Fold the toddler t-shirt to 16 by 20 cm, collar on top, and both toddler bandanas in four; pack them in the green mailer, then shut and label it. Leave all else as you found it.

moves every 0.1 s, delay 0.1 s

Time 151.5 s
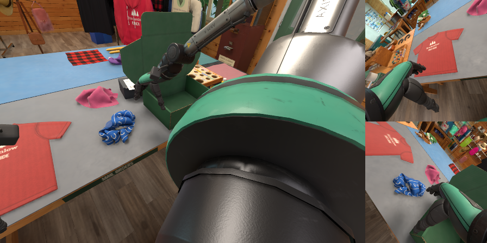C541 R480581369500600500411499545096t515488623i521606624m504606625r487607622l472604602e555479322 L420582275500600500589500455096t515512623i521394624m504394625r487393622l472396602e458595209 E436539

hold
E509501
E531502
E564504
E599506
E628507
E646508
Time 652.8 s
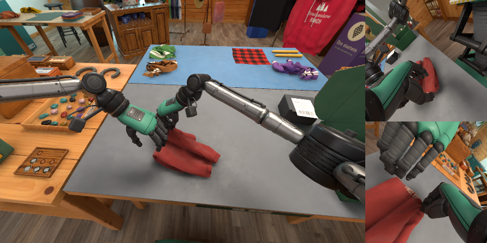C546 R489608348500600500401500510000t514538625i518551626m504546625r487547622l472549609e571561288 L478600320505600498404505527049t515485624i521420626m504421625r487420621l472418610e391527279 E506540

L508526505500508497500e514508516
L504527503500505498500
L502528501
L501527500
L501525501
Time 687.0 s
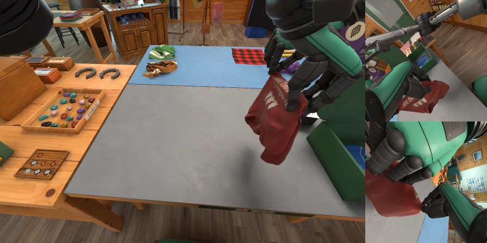C546 R561545341501594534400500504000t514540624i518552626m504543624r487547622l472549609e619538263 L557545304500600500402500520005t513465625i521446626m504445624r487449622l472449610e451501300 E506540

hold
hold
hold
hold
hold
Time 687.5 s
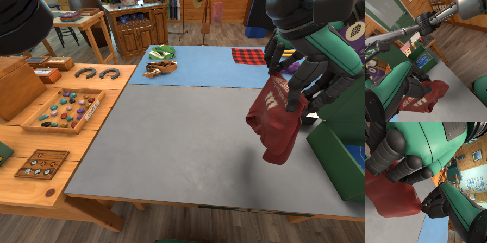C546 R561545341501594534400500504000t514540624i518552626m504543624r487547622l472549609e619538263 L557545304500600500402500520005t513465625i521446626m504445624r487449622l472449610e451501300 E506540

hold
hold
hold
hold
hold
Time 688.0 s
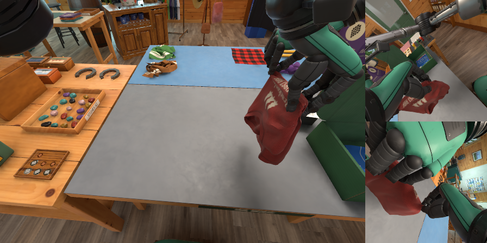C546 R561545341501594534400500504000t514540624i518552626m504543624r487547622l472549609e619538263 L557545304500600500402500520005t513465625i521446626m504445624r487449622l472449610e451501300 E506540

hold
hold
hold
hold
hold
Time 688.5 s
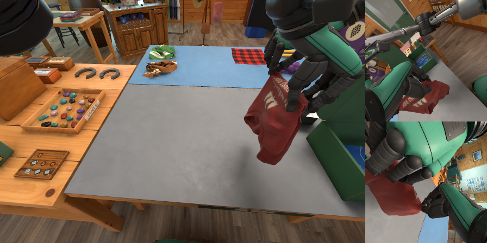C546 R561545341501594534400500504000t514540624i518552626m504543624r487547622l472549609e619538263 L557545304500600500402500520005t513465625i521446626m504445624r487449622l472449610e451501300 E506540

hold
hold
hold
hold
hold
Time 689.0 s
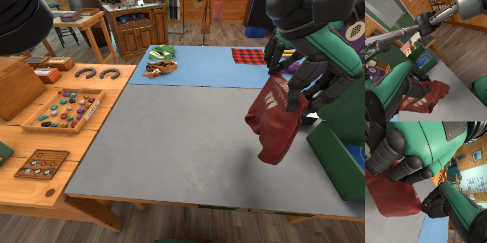C546 R561545341501594534400500504000t514540624i518552626m504543624r487547622l472549609e619538263 L557545304500600500402500520005t513465625i521446626m504445624r487449622l472449610e451501300 E506540

hold
hold
hold
hold
hold
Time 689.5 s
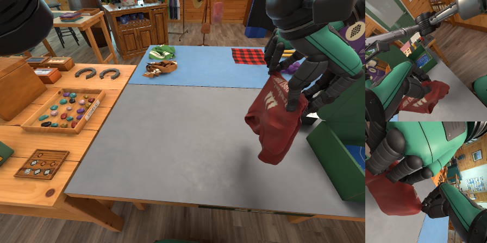C546 R561545341501594534400500504000t514540624i518552626m504543624r487547622l472549609e619538263 L557545304500600500402500520005t513465625i521446626m504445624r487449622l472449610e451501300 E506540

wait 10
R504507500 L504507500
R508515501499500500500 L508515501
R511521502 L511521501
R511523502499500500500 L511522501
R509525502499500500500 L509524501
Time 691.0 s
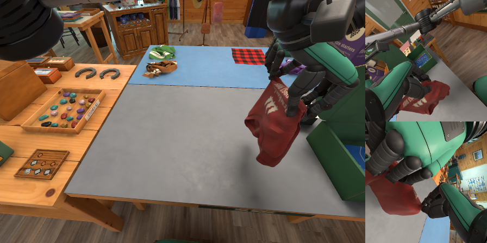C546 R565552341501594533400500504000t514540624i518552626m504543624r487547622l472549609e620541260 L561552304499600499402500520005t513465625i521446626m504445624r487449622l472449610e454505302 E506540

R507526502498500500500 L508526502e508508502
R505527502 L506527502500499500500
R504528502498500500500 L504527501
R503528502 L502528500
R500527502498500500500 L500528501501500499500
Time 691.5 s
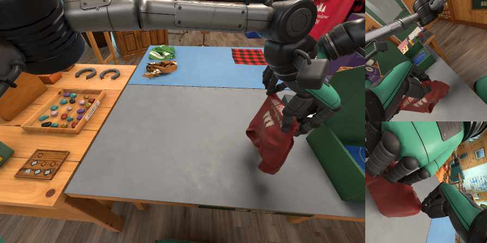C546 R567566342501595530400500504000t514540624i518552626m504543624r487547622l472549609e621545257 L564566305499600499402499519005t513465625i521446626m504445624r487449622l472449610e457510303 E506540

R494526501498501499500 L494527501
R486525501498500498500 L486525501500499498500e485506503
R476524502498500497500 L476523502500499497500
R468522503498500498500 L468522503500500497500
R463523503497500498500 L463524503499500498500
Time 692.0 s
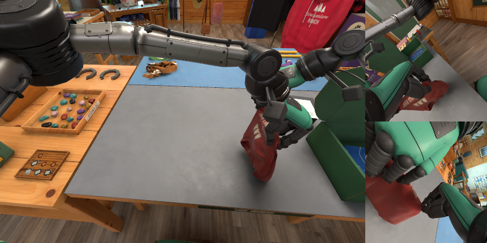C546 R559579344504596526400503505000t514540624i518552626m504543624r487547622l472549609e617550261 L556579307503600500402503518005t513465625i521446626m504445624r487449622l472449610e449516305 E506540

R463523504497500498500 L463524504499500498500
R466523504498500497500e485507518 L466524504499500497500e466512499
R469524503498500497500 L469524503
R470523503498500497500 L471524502500500498500
R471523502498500498500 L471523502500500497500
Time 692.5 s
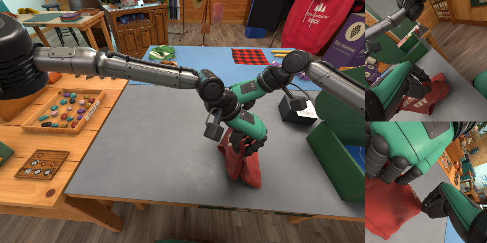C546 R544590345508597522400507504000t514540624i518552626m504543624r487547622l472549609e609554269 L541590308507600499402507518005t513465625i521446626m504444624r487449622l472449610e432522304 E506540

R471523502499500497500 L470524503499500497500
R471523503499501497500 L471523503499500498500
R472522503498501498500 L473523502499500498500e475515492
R474521502498500498500 L474522502500500498500e477514491
R475520502498500498500 L475521502500500498500e477515490
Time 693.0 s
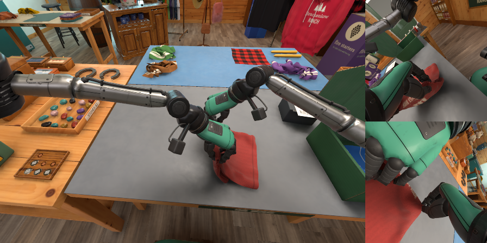C546 R529602346513598518401512505000t514540624i518552626m504543624r487547622l472549609e599558276 L525602309512599498402513518005t513465625i521446626m504444624r487449622l472449610e419530300 E506540

R475519503499500498500 L475519502500500498500e479514489
R477519502499500498500 L476518502499500498500
R478517502499500498500 L478517503
R481515502499500499500 L481516502500500499500
R482514502499500499500 L483514502500500499500
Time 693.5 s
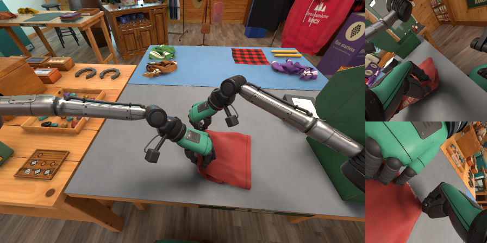C546 R517612347516598515401516504000t514540624i518552626m504543624r487547622l472549609e589562281 L514612310515599497403516518005t513465625i521446626m504444624r487449622l472449610e409538295 E506540

R485512501499501499500 L484512501
R486510501499501499500 L487510501500500499500
R492506500 L492506500
hold
hold
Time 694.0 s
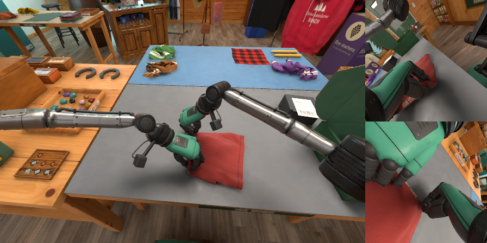C546 R512616348518598513402517505000t514540624i518552626m504543624r487547622l472549609e584563283 L509616311517599497403517518005t513465625i521446626m504444624r487449622l472449610e405541292 E506540

hold
L500500500
hold
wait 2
R500499500499500500500t503523490m501498498r500501500l500501500 Li498514494r501503499l500499500
R500499500499500501500t502511495i502494497m500507501r499509501l499507501 L500499500t503486495i499504498m500497500r500495500l499494501
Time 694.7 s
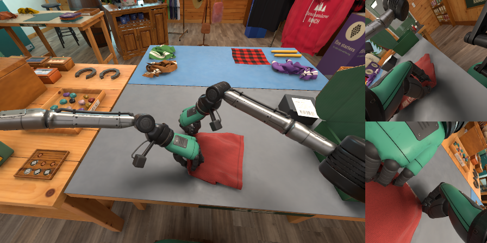C546 R512616348518598513402517505000t514540624i518552626m504543623r487548622l472550609e584563283 L508616311517599497403517518005t513465625i520446626m504444624r487449622l472449610e405541292 E506540

R500498501t501490500i503515502m498523504r498522501l498520502 L500498500t502505499i500487500m500486501r500486501l498481501
R500498500499500501500t501477500i502524500m498530502r499526501l500526500 L500497500500500501500t502518500i501475500m500482501r500476500l498476500
R500496500t500474501i501524499m501522501r501517499 L500496499t501521500i500479498m500482500r501479499l500480499
R500495500499500501500t500484500i500514498m502514499r502510499 L501495499500500501500t500516500i500487499m500490500r501488499l502489499
R502490500499501502500i500504499r501506499l501506499 L502490499500500502500t500506500i500497499m500496500r500495499l502494499
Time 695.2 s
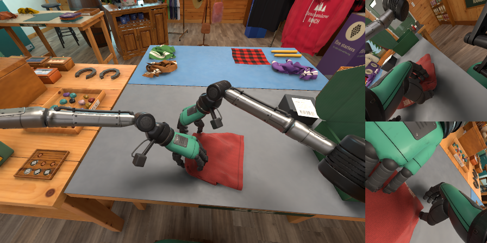C546 R512614348516598511401515504045t515517624i521578625m504575626r487575622l472577610e584563283 L509614311515599497403516518047t515484624i521422625m504423625r488424622l472422610e405540292 E506540

R503484500499502503500 L503485499501500503500t500501500e504485505
R506479500498502504500e510492500 L505479499501501504500i500501500r500499500e505481506
R508477499498502504500 L507477497501501504500t500499500e507481506
R511480500498503504500 L510480497501501504500
R514487498498504504500 L513487495501502504500
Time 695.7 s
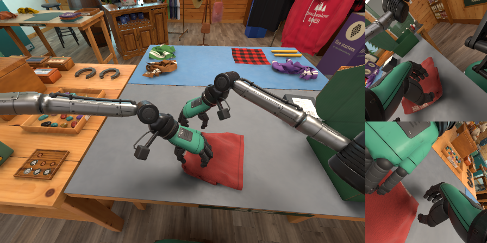C546 R515605348510599508401510508046t515516624i521577625m504577625r487578622l472580609e589560282 L511606310510600499402510520046t515484624i521422625m504422625r488422622l472420609e408532295 E506540

R523493497498504504500 L520493494500502504500
R533496495498505504500 L527495493500502503500
R542497494498505504500 L534496491501502503500e534490516
R546497493498505504500 L537496490501502503500e539489516
R546498493498505504500 L537497489501502504500
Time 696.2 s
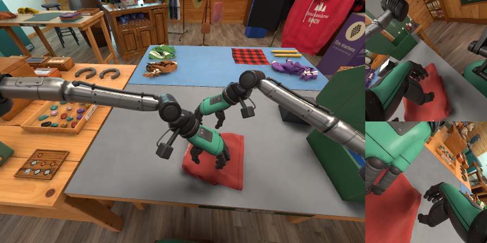C546 R531603345504600505401503516046t515516624i521577625m504577625r487578622l472580609e601560274 L525603306503600499403503523046t515484624i521423625m504422625r488422622l472420609e422527302 E506540

R543499493498505503500 L534499491501502503500
R537501494498504503500 L530501492501502502500
R532504495499503503500 L526504493501501501500
R528508496499503503500 L524508494501501501500
R527512496499504502500 L522511495501501501500e527502503
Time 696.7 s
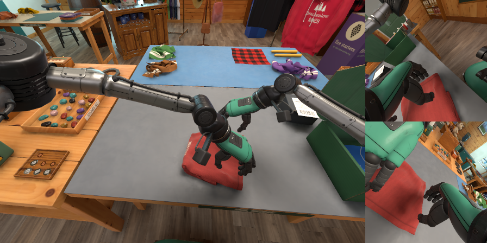C546 R550604342498600503403497523046t515516624i521577625m504577625r487578622l472580609e611560264 L540604302499600500403499526046t515484624i521423625m504422625r488422622l472420609e439527306 E506540

R525516496498504502500 L521514494500501502500
R523516496499503503500 L518515495
R514511497499502502500 L512511496
L504504499
R499500500 L500500500
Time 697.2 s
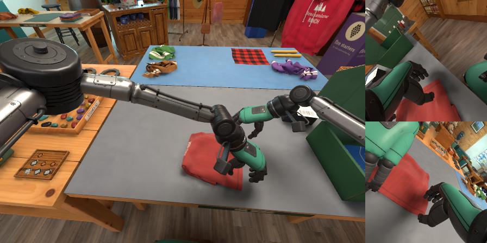C546 R558610341494600501404494527046t515516624i521577625m504577625r487578622l472580609e613561259 L547610301497600500404497527046t515484624i521423625m504422625r488422622l472420609e448529307 E506540

hold
L500500500501500500500
hold
hold
hold
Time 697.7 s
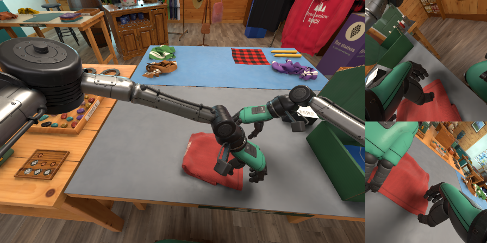C546 R558610341495600501404495527046t515516624i521577625m504577625r487578622l472580609e614561259 L547610301497600501404496527046t515484624i521423625m504422625r488422622l472420609e448529307 E506540

hold
hold
R499499500 L499499499
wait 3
R500503500 L500504500
R500507500 L500508499
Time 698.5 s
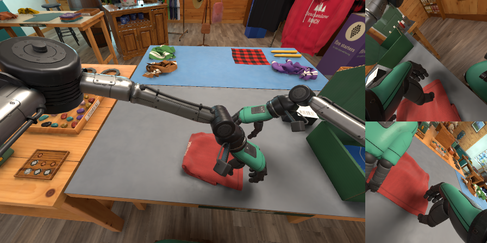C546 R558610341495600501404495527046t515516624i521577625m504577625r487578622l472580609e614561259 L547611301497600501404497527046t515484624i521423625m504422625r488422622l472420609e448529307 E506540

R500511500 L500512498499500499500
R501513501 L499513498
R501514501 L499515499
R500514500 L499514499
R500512500 L500513499500500499500e503504500
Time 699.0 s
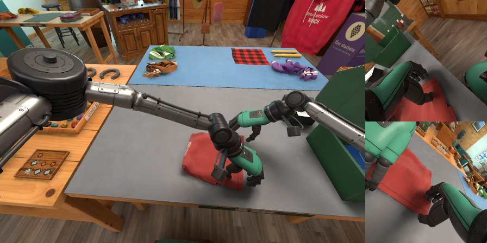C546 R558618341495600501404495527046t515516624i521577625m504577625r487578622l472580609e612563259 L546618300498600500404498527046t515484624i521423625m504422625r488422622l472420609e448534306 E506540

R500509500e500500501 L500510499e502503500
R500505500 L500506499
hold
hold
hold
Rt500506500i500495500m500495500r500495500l500495500 L499502500t501495500i500504500m500505500r500505500l500505500
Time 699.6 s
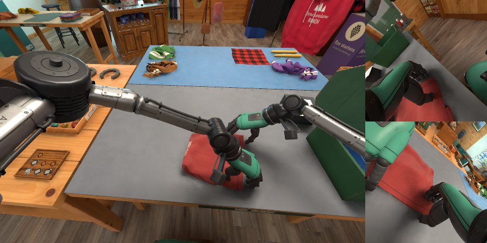C546 R558619341495600501404495527046t515516624i521577625m504577625r487578622l472580609e612563260 L547620300498600501404498527047t514484624i521423625m504422625r488422622l472420609e449534307 E506540

R499502501 L498502500
R498501501i500495500m500495500r500495500l500495500 L497502501i500504500m500505500r500505500l500505500
R497501501t500505500i500495500m500495500r500495500l500495500 L497502501t501495500i500504500m500505500r500505500l500505500
R497501501t500504500i500495500m500495500r500495500l500495500 Li500504500m500505500r500505500l500505500
Rt500504500i500495500m500495500r500495500l500495500 L498502500t500496500i500504500m500505500r500505500l500505500
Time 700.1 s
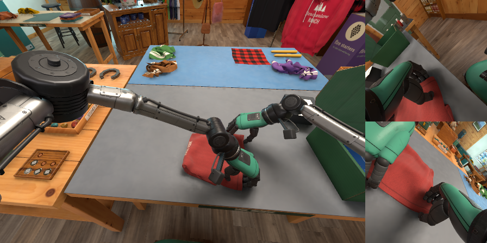C546 R557619342495600501404495527033t515521624i521569625m504569626r487570622l472572609e612563260 L546619300498600501404498527036t515480624i521429625m504431625r488430622l472428609e448534307 E506540

R498501500t500505500i500495500m500495500r500495500l500495500 L497502500t500496500i500504500m500505500r500505500l500505500
R498501500t500505500i500495500m500495500r500495500l500495500 L497502501t501496500i500504500m500505500r500505500l500505500
R497501501t500505500i500495500m500494500r500494500l500495500 L497502501t501495500i500504500m500505500r500505500l500505500
Rt500505500i500495500m500494500r500494500l500494500 Li500504500m500505500r500505500l500506500
R498501501t500506500i500495500m500494500r500494500l501494500 L498502500t500496500i500504500m500505500r500505500l500506500
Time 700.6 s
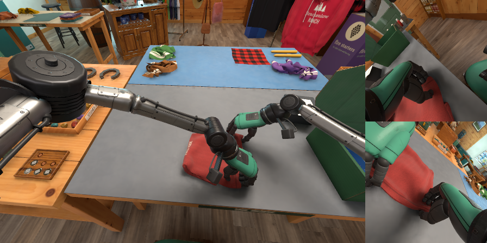C546 R556619342495600501404495527019t515526625i521561626m504560626r487561622l472562609e611564260 L545619300498600501404498527024t515476624i521436625m504439625r488439622l472437609e447534307 E506540

R498501500t500506500i500495500m500494500r500494500l501494500 L498502500t500495500i500504500m500505500r500505500l500506500
R498501500t500506500i500495500m500494500r500494500l500494500 L497502500t500495500i500504500m500505500r500505500l501506500
R498501501t500506500i500494500m500494500r500494500l500495500 L497502500t500495500i500504500m500506500r500505500l501506500
R498501501t500506500i500494500m500494500r500494500l500495500 L497502500t500494500i500504500m500506500r500506500l500506500
Rt500506500i500494500m500494500r500494500l500494500 L498502501t501494500i500504500m500506499r500506500l500506500
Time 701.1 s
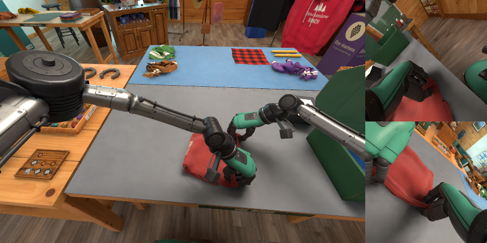C546 R555619342495600501404495527003t515534625i521553626m504552626r487551622l472554609e611564261 L544619301498600501404498527012t514471625i521442625m504447626r488447622l472447610e446534307 E506540

Rt500507500i500494499m500494500r500495500l500494500 Lt501494500i500505500m500506499r500506500l500505500
Rt500509499i500494498m500495499 Lt501493500i500505500m500506500r500505500
R500502500t500510497i500495498 Lt500492500i500505500
Rt501520493i499490496m500494496 Lt500497499i500505500
Rt502528489i498485494m501491495 Li500506499
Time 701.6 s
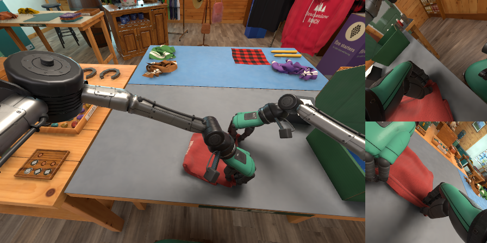C546 R555619342495600502404495527001t515534626i522551626m504549627r487547622l472549609e611564261 L543619301498600501404498527005t515469626i521447626m504451627r487452622l472451609e446534307 E506540

Rt503530488i497484493 Lt501493498i500504499
Lt501483496i499505498m501505497
Ri495488494 Lt502475493i499508496m501507496
Ri494489495 Lt503470489i499512494m501508495
hold
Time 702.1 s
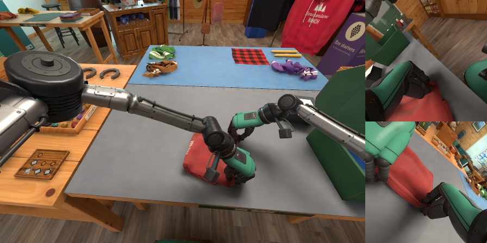C546 R555619342495600502404495527000t514536625i522549625m505549626r487547622l472549609e611564261 L543619301498600501404498527001t515466625i522449625m504450627r488453622l472451609e446534307 E506540

hold
R499495501i499486494 L497495499i498512495
R496487501 L494488500
R494481501 L493483500
R493480501 L493481500
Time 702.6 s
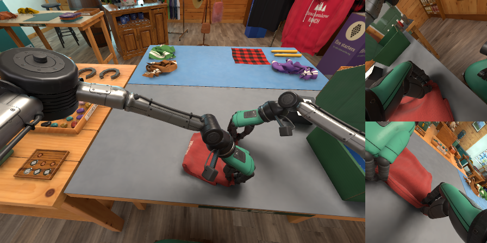C546 R553614342495600501404495527000t515537625i525547625m505549626r487547622l472549609e611563261 L541615301498600500404498527001t515465625i522448626m504450627r488453622l472451609e443532306 E506540

R494481500 L494481500
R494482500i494489495 L495482500e493487499
R497488500 L496488500
Ri496487494 L498495500
R500500500t505527489
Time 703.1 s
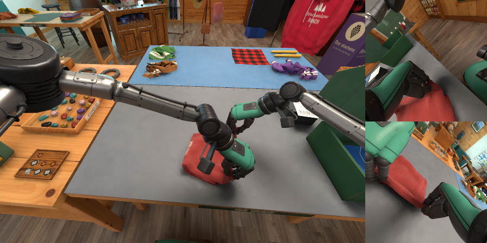C546 R551608343495600501404495527000t514537625i520549625m505549626r487547622l472549609e611561262 L539609301499600500404498527001t515465625i522448626m504450627r488453622l472451609e440528306 E506540

hold
Ri495489495
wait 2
R497494500 L497494500
R492487500501499499500 L494487500
R488480501502499498500 L489479502
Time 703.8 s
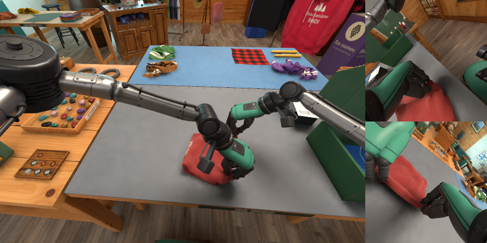C546 R550606343495600502404495527000t515538625i526547625m505549627r487547622l472549609e611560263 L538607301498600500404498527001t515465625i522448626m504450627r488453622l472451609e438527306 E506540

R485476502502499498500 L486476501500500499500
R482474503502499498500 L483474503500499499500
R479474503503499497500 L481475503
R477476504503499497500 L478475504e475488492
R474477505503498497500 L475476504e472488490
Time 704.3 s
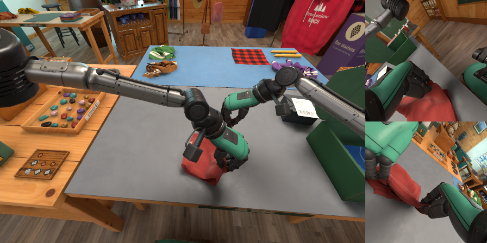C546 R542595344499600506403498525000t515538625i526547625m505549627r487547622l472549609e608557268 L531595302500600500403499526001t515465625i522448626m504450627r488453622l472451609e427522303 E506540

R470479505504498497500 L472478506499499499500e469493488
R466481506505498496500 L469481507499499498500e467499486
R462484507505498496500 L464484508499499498500e464503483
R459484508505498496500e477490522 L461484509499499498500e461503479
R456488508506498497500e474490522 L457487509499499498500e461505476
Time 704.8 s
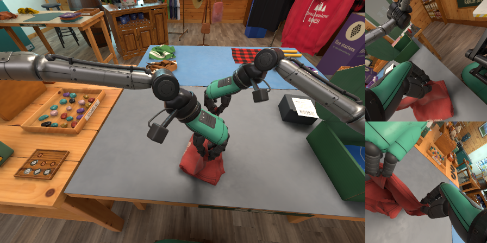C546 R524584348506599513402503521000t515538625i526547625m505549627r487547622l472549609e599554278 L513584306503600499403503524001t515465625i522448626m504450627r488453622l472451609e409520295 E506540

R455490509507498497500 L456491510499499498500e462505473
R455498508506498497500 L456499509499499498500
R456504508506499497500 L457505510499499498500
R457512509506499497500 L457512509499500497500
R457517508506499498500 L458517509499500497500
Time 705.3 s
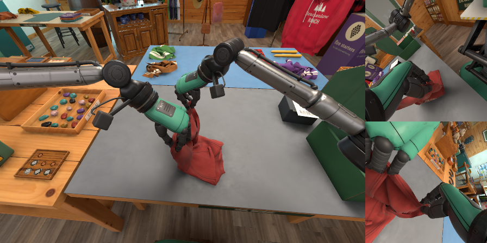C546 R504584352511597522402506520000t515538625i526547625m505549627r487547622l472549609e584552288 L494584311507600499403507523001t515465625i522448626m504450627r488453622l472451609e392526281 E506540

R458520507505499498500 L459521508499499498500
R460522506505499498500 L461523507499499498500
R463523505505499498500 L464523506499499498500
R466524504505499499500 L467523504499500498500e490506483
R469524503505499500500 L470523504500499498500e493504487
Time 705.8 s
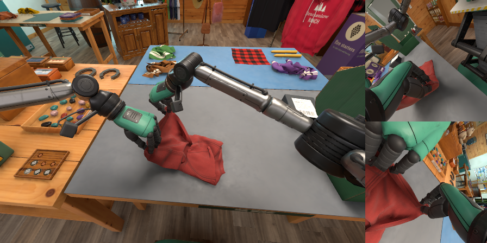C546 R484594356514594530402509518000t515538625i526547625m505549627r487547622l472549609e567555291 L474595314512599497403513521001t515464625i522448626m504450627r488453622l472451609e384532269 E506540

R472524503504499500500 L472525504
R474525502504499501500 L475525503500499499500
R476524503504499501500e478504498 L477524503499500499500
R479524501503499500500e480501498 L479524502499500499500
R481522501503499500500e481497500 L482523502500499499500
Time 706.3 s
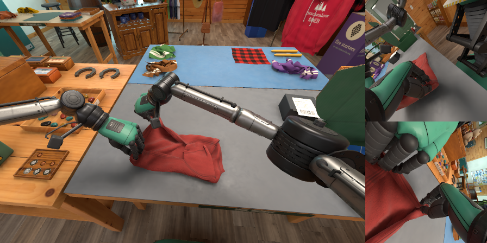C546 R470607358514592536402508517000t515538625i526547625m505549627r487547622l472549609e555557290 L461607316515599496403516521001t515464625i522448626m504450627r487453622l472451609e382534265 E506540

R484521501e484497500 L484522501500499499500
R487518501502499501500e486496501 L487518501
R491512501e491497500 L491512501500500499500
R496505500
R500501500501500500500 L499501500
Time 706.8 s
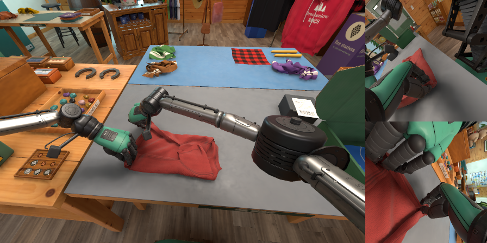C546 R463615358513591539402507516000t515538625i526547625m505549627r487547622l472549609e549556291 L455616317517598496404518520001t515464625i522448626m504450627r487453622l472451609e382536265 E506540

hold
hold
hold
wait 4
R498499500 L499500500500500501500
R496499500500500501500t502520492i494494497m499496497r500504500l499504501 L499499500500500502500t502480492i499508496m500505496r499496500l499496501
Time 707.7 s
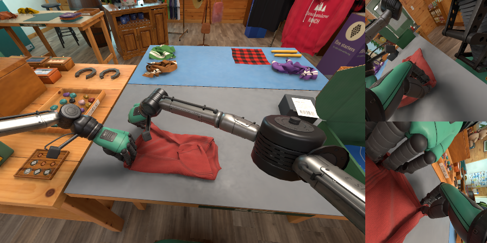C546 R463615359513591539402507516000t515538625i526547625m505549627r487547622l472549609e549556291 L454616317516599496403517520001t515464625i522448626m504450627r487452622l472451610e382536265 E506540

R496498500500500502500t500501498i496508501m499512500r499515501l497514502 L498498500501500503500t501498498i499493500m500489500r499484501l497486502
R497497500t500483500i498523502m499520500r499523501l499524501 L497497500501500503500t500515500i499483500m500477499r499474500l499475501
R498496500t501477500i500529501m500522500r500522500l501521500 L496497500501500503500t500521500i499480500m501481499r501479500l501478499
R498495500500500502500t501478500i498521499m500514499r501513499l502514499 L497496500500500503500t500521500i500481499m500485498r502490499
R499494499500501502500t500490500m500510499r501509499l502508498 L497494500500499503500t500509500i500489500m500492500r501493499l502492498
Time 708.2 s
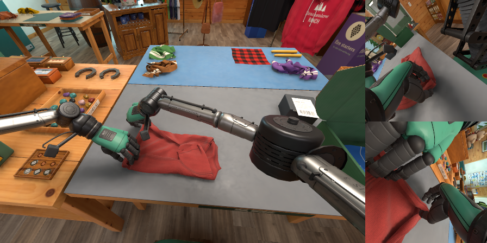C546 R461614359511591539401504516040t515519625i522576626m504572626r487573622l472574611e548556291 L453615317512599498403512520039t515481624i521427626m504428625r487427622l472425610e382535264 E506540

R499493499499502502500i499502499l501506499 L496492500501498503500i500496500m500495500
R500488498498502502500 L495488501501496503500
R501483498497503502500t500501500 L494484501500495503500l500499500
R502480497497503502500e508487505 L495481502500495503500
R501479496497504502500e508482506 L495480503500495504500
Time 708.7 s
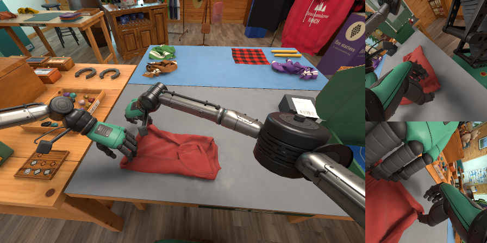C546 R462606357509593535402501521046t515516625i521578625m504578625r487578622l472580610e551553292 L450608318506600499401506513046t515484624i521423626m504423625r488423622l473420609e380533260 E506540

R503479496497506502500e509484505 L496482503501494503500
R505481495496508503500e510490504 L496485503500491502500
R511482492496511503500 L497487503500489501500
R517482490495513503500 L497488504500487501500
R526482487495514502500 L497488504500486501500
